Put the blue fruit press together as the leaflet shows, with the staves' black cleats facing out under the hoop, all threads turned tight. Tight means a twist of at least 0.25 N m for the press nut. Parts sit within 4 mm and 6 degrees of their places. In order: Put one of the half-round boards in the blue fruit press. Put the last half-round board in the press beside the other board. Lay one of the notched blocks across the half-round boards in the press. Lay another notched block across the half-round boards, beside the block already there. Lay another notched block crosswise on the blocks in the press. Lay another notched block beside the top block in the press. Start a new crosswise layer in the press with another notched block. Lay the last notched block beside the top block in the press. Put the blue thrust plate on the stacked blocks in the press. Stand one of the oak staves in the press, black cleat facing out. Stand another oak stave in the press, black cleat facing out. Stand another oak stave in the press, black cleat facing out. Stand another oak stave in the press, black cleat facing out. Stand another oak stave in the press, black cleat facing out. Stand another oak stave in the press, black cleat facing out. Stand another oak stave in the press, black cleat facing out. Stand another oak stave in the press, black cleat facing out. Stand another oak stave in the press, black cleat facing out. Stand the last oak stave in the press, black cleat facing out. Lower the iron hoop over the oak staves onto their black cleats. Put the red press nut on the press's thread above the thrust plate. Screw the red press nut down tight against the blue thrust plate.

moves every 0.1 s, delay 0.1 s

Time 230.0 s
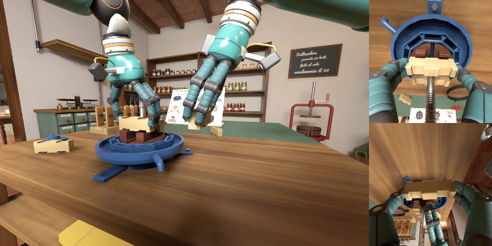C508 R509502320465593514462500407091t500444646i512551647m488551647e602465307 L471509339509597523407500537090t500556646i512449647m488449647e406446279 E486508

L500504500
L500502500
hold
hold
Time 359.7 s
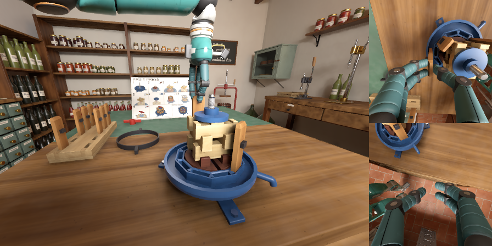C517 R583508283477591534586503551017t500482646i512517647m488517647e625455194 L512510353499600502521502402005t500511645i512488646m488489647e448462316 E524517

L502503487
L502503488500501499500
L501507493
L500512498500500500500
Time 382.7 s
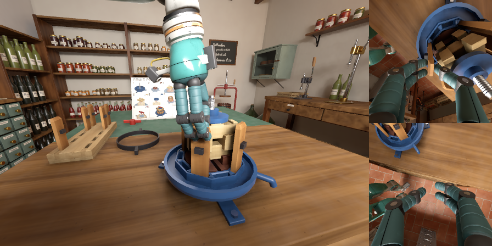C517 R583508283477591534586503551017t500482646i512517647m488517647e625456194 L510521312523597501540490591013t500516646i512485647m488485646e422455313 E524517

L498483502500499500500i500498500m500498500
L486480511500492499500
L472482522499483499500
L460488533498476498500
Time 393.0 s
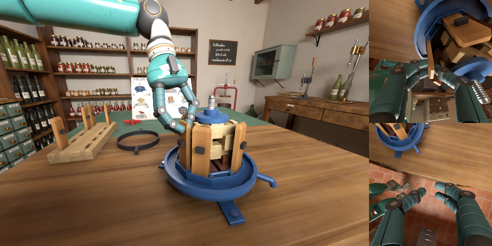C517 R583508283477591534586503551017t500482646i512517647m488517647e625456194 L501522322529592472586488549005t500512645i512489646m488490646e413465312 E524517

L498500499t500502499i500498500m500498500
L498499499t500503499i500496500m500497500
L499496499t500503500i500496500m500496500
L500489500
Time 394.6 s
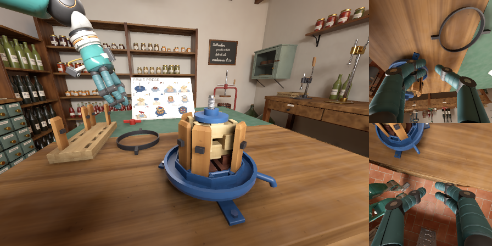C517 R583508283477591534586503551017t500482646i512517647m488517647e625455194 L454514354538591514483492598017t500518645i512483646m488484647e381454290 E524517

L447502537500459500500
L448502537500459500500
L447502538500458499500
L448502537500459499500
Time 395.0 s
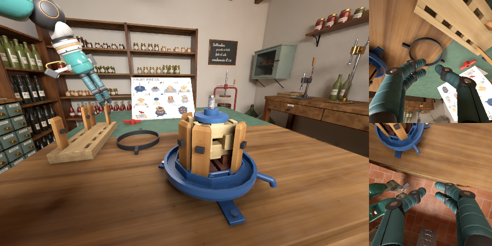C517 R583508283477591534586503551017t500482646i512517647m488517647e625455194 L430514371524592533428494570017t500518645i512483646m488484647e378454287 E524517

L449503536500459499500e511502513
L453504534500462499500
L458503531501466500500
L464505526500471500500
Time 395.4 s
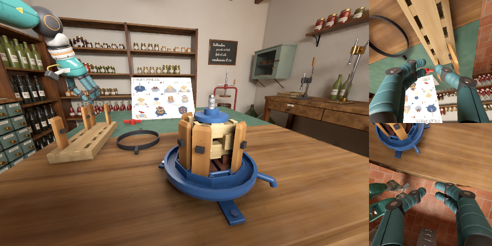C517 R583508283477591534586503551017t500482646i512517647m488517647e625455194 L407515387504591540402496517017t500518645i512483646m488484647e383455292 E524517

L473505521500477500500
L482505515501484500500
L489503510501490500500
L493502505500495501500
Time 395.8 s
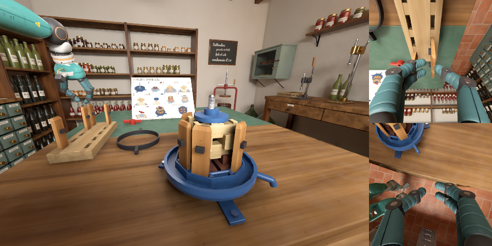C517 R583508283477591534586503551017t500482646i512517647m488517647e625455194 L394518397489591539402497480017t500518645i512483646m488484647e391460300 E524517

hold
hold
hold
hold
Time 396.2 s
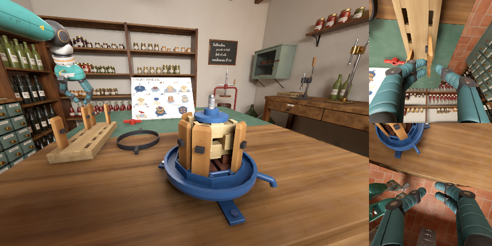C517 R583508283477591534586503551017t500482646i512517647m488517647e625455194 L392518398487591539403496477017t500518645i512483646m488484647e392460301 E524517

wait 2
L500504501501500499500
L501509502
L501516502
L500521501
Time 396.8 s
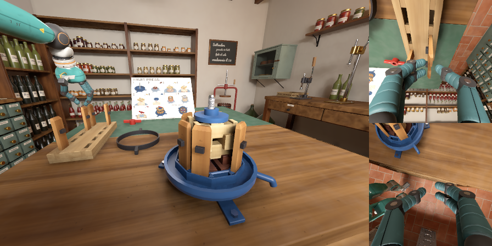C517 R583508283477591534586503551017t500482646i512517647m488517647e625455194 L393521399488591540403498477017t500518645i512483646m488484647e391461301 E524517

L499518500
L500512500
L501506500
hold
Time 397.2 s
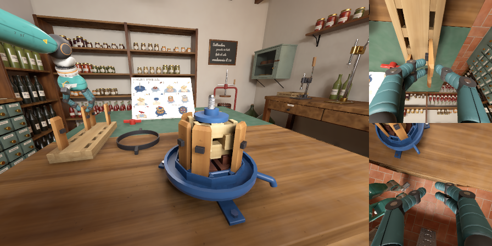C517 R583508283477591534586503551017t500482646i512517647m488517647e625455194 L393528399488591539403497477017t500518645i512483646m488484647e392464302 E524517

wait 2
Lt500495500i500505500m500505500
L500501500
Lm500505500
Lt500495500i500505500m500506500
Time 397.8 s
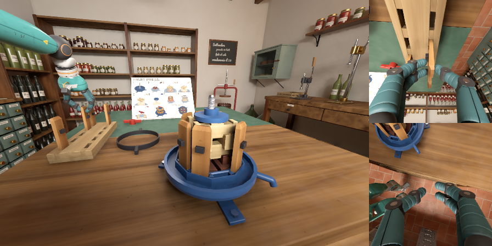C517 R583508283477591534586503551017t500482646i512517647m488517647e625455194 L393528399488591539403498477011t500514645i512486647m488486647e392464302 E524517

Lt500498500i500505500m500506500
Lt500499500i500501500m500501500
Lt500494497i500504498m500504497
Lt500488494i500507496m500508495
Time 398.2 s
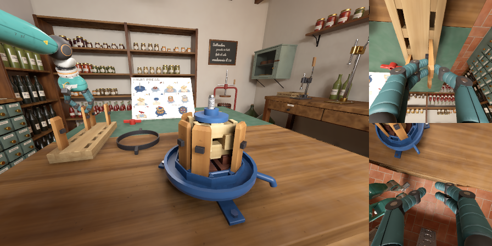C517 R583508283477591534586503551017t500482646i512517647m488517647e625455194 L393528399488591539403498477007t500514646i512489647m488490648e392464302 E524517

Lt500484492i500511495m500512494
hold
Lt500486494m500511496
hold
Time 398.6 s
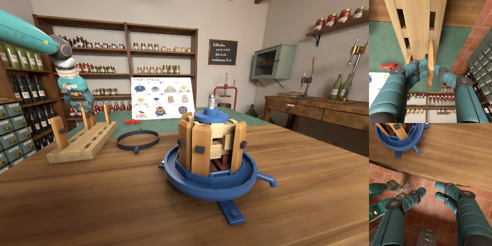C517 R583508283477591534586503551017t500482646i512517647m488517647e625455194 L393528399488591539403498477005t500511645i512489646m488490646e392464302 E524517

hold
hold
L500496500
L500488500
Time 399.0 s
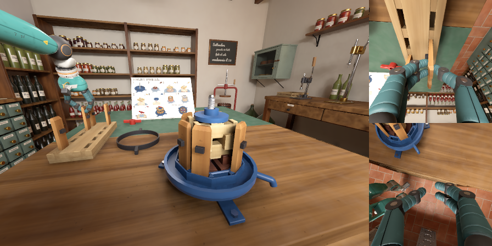C517 R583508283477591534586503551017t500482646i512517647m488517647e625455194 L393528399488591539403498477005t500511645i512489646m488490646e392464302 E524517

L500481500
L501478499500501500500
L509479494499512500500
L521483486497530499500
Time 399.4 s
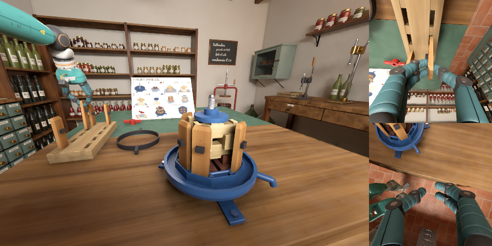C517 R583508283477591534586503551017t500482646i512517647m488517647e625455194 L394519398491591540401497484005t500511645i512489646m488490647e390460300 E524517

L530489481494543499500
L534494480492548501500
L536497481489550503500
L536499483488550506500
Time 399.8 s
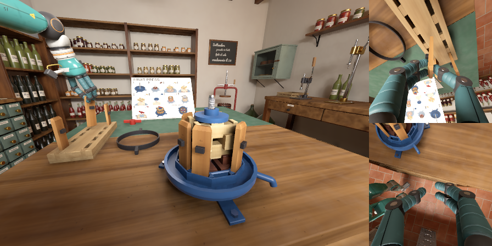C517 R583508283477591534586503551017t500482646i512517647m488517647e625455194 L407516390511595530409497542005t500511645i512489646m488490647e388459298 E524517

L537499485488550508500
L536498486490549510500e532498519
L536498486493550511500
L536498487496551511500
